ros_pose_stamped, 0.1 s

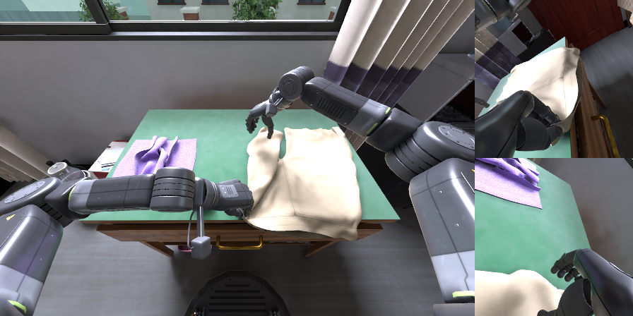R 633 -86 235, -2 -13 -99, 58 81 -11, 61, tips 15 9 124, 21 85 125, 4 86 125, -12 86 122, -27 88 109. L 341 -9 195, 4 -10 -99, -36 93 -10, 0, tips 18 -47 123, 22 -58 128, 4 -50 127, -13 -47 122, -27 -49 109. Base. Head 0 39. Camera 171 0 631, 65 0 -76, 0 -100 0
right_pose: {position: {x: 0.6330, y: -0.0858, z: 0.2351}, orientation: {x: 0.306, y: 0.950, z: -0.063, w: 0.011}}
right_gripper: {position: 0.0614}
right_thumb: {thumb_x: 0.0145, thumb_y: 0.0089, thumb_z: 0.1244}
right_index: {index_x: 0.0209, index_y: 0.0851, index_z: 0.1254}
right_middle: {middle_x: 0.0042, middle_y: 0.0855, middle_z: 0.1252}
right_ring: {ring_x: -0.0124, ring_y: 0.0859, ring_z: 0.1220}
right_little: {little_x: -0.0273, little_y: 0.0880, little_z: 0.1093}
left_pose: {position: {x: 0.3408, y: -0.0087, z: 0.1949}, orientation: {x: -0.183, y: 0.982, z: -0.051, w: 0.010}}
left_gripper: {position: 0.0000}
left_thumb: {thumb_x: 0.0179, thumb_y: -0.0474, thumb_z: 0.1234}
left_index: {index_x: 0.0224, index_y: -0.0577, index_z: 0.1276}
left_middle: {middle_x: 0.0039, middle_y: -0.0502, middle_z: 0.1269}
left_ring: {ring_x: -0.0127, ring_y: -0.0474, ring_z: 0.1219}
left_little: {little_x: -0.0273, little_y: -0.0492, little_z: 0.1092}
base: {forward: 0.0000, left: 0.0000, turn_left: 0.000}
head: {pan: 0.000, tilt: 0.680}

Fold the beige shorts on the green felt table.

right_pose: {position: {x: 0.6278, y: -0.0755, z: 0.2214}, orientation: {x: 0.304, y: 0.950, z: -0.070, w: 0.006}}
right_gripper: {position: 0.0619}
right_thumb: {thumb_x: 0.0146, thumb_y: 0.0085, thumb_z: 0.1244}
right_index: {index_x: 0.0209, index_y: 0.0853, index_z: 0.1254}
right_middle: {middle_x: 0.0042, middle_y: 0.0848, middle_z: 0.1252}
right_ring: {ring_x: -0.0124, ring_y: 0.0857, ring_z: 0.1220}
right_little: {little_x: -0.0275, little_y: 0.0882, little_z: 0.1095}
left_pose: {position: {x: 0.3408, y: -0.0087, z: 0.1948}, orientation: {x: -0.183, y: 0.982, z: -0.051, w: 0.009}}
left_thumb: {thumb_x: 0.0220, thumb_y: -0.0866, thumb_z: 0.0970}
left_index: {index_x: 0.0183, index_y: -0.0258, index_z: 0.1121}
left_middle: {middle_x: 0.0055, middle_y: -0.0345, middle_z: 0.1171}
left_ring: {ring_x: -0.0126, ring_y: -0.0478, ring_z: 0.1219}
left_little: {little_x: -0.0273, little_y: -0.0494, little_z: 0.1092}
base: {forward: 0.0000, left: 0.0001, turn_left: 0.000}
